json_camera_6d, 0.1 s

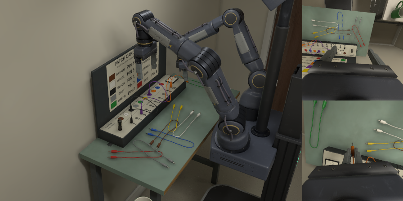R 203 -130 2004, 16 85 50, -19 53 -83, 11. L -17 -127 1467, 6 86 51, -52 46 -72, 100. Base. Camera 1110, 0 -85 -53
{"right": {"position": [0.203, -0.130, 2.004], "rotation": [0.970, -0.035, -0.242, -0.188, 0.527, -0.829], "gripper": 0.011}, "left": {"position": [-0.017, -0.127, 1.467], "rotation": [0.852, 0.221, -0.474, -0.520, 0.462, -0.719], "gripper": 0.100}, "base": [0.000, 0.000, 0.000]}

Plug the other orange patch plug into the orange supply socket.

{"right": {"position": [0.143, -0.147, 1.993], "rotation": [0.964, 0.174, -0.202, -0.264, 0.519, -0.813], "gripper": 0.000}, "left": {"position": [-0.017, -0.127, 1.467], "rotation": [0.852, 0.221, -0.474, -0.519, 0.462, -0.719], "gripper": 0.100}, "base": [0.000, 0.000, 0.000]}
